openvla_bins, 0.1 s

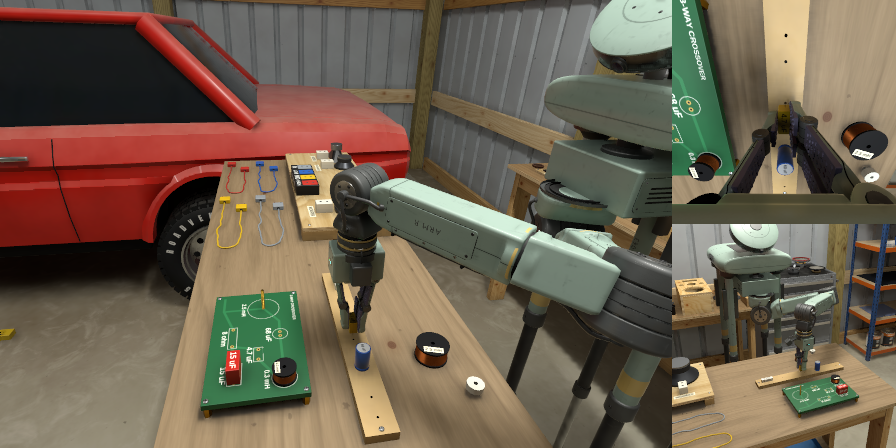R 29 167 699, -3 90 44, 98 -5 17, 13. Base. Camera 512, 3 -90 -44

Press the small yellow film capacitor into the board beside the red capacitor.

117 125 121 128 128 128 13 128 128 128
